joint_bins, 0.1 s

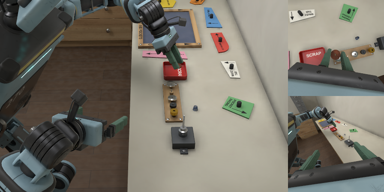R joints 75 44 -7 114 -66 84 -33, 465 -195 270, 9 93 -36, 100 -7 6, 110. L joints 107 77 -70 123 -110 74 43, 516 360 104, 50 -5 -87, -9 -100 0, 31. Torso joints 336. Base. Camera 810 -883 884, -26 77 -59, 95 32 -1

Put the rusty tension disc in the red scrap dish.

128 128 128 128 128 128 128 255 125 138 129 128 128 124 128 0 128 128 128 128
